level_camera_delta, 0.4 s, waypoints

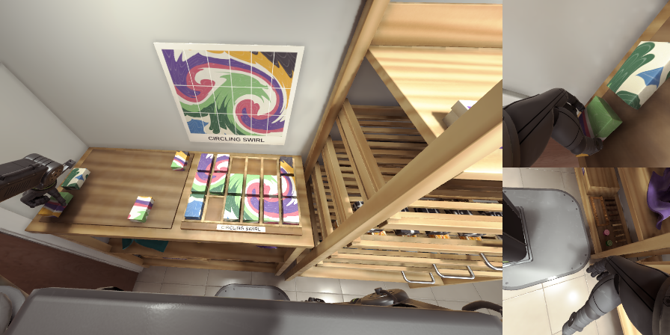R 219 975 -54, 32 80 -51, -43 60 68, 81, tips 13 -10 103, 18 89 104, 3 90 105, -11 90 102, -24 88 86. L -684 593 286, -1 98 -21, 100 0 -6, 30, tips 13 -10 104, 12 -68 105, 5 -37 59, -8 -34 53, -18 -33 48. Base. Camera 1488, 0 80 60, 100 0 0

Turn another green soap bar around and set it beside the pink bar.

R500500499500500500500t500500500i500500500r500500500l500500500 L568442518500527500485t500484498i501517498m500500496r500500498l500500497 B500500500
